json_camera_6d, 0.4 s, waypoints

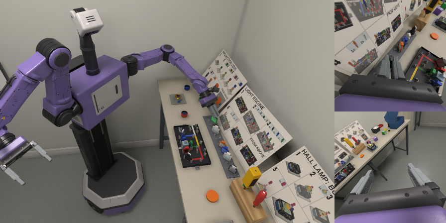R -458 203 737, 72 69 4, -56 63 -54, 94. L 288 21 1250, 45 89 1, -78 40 -48, 11. Base. Camera 1000, 5 -73 -69
{"right": {"position": [-0.458, 0.203, 0.737], "rotation": [0.399, -0.363, -0.842, -0.565, 0.626, -0.538], "gripper": 0.094}, "left": {"position": [0.288, 0.021, 1.250], "rotation": [0.429, -0.209, -0.879, -0.781, 0.403, -0.477], "gripper": 0.011}, "base": [0.000, 0.000, 0.000]}

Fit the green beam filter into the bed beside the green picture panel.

{"right": {"position": [-0.458, 0.204, 0.736], "rotation": [0.399, -0.363, -0.842, -0.565, 0.626, -0.538], "gripper": 0.094}, "left": {"position": [0.247, 0.055, 1.202], "rotation": [0.110, -0.130, -0.985, -0.992, 0.053, -0.118], "gripper": 0.000}, "base": [0.000, 0.000, 0.000]}
